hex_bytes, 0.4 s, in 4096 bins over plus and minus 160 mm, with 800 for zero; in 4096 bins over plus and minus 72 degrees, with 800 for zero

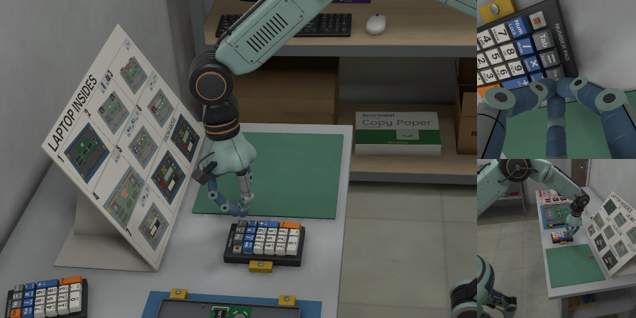R -74 900 1086, 10 98 -15, -52 18 84, 1, tips 0 -8 147, 7 4 147, -8 4 146. Base. Camera 960, -5 59 81, 100 8 0

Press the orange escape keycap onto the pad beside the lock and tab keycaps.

6F9C5970676F85CABBCF380078780986F84681079D83A80A800800800
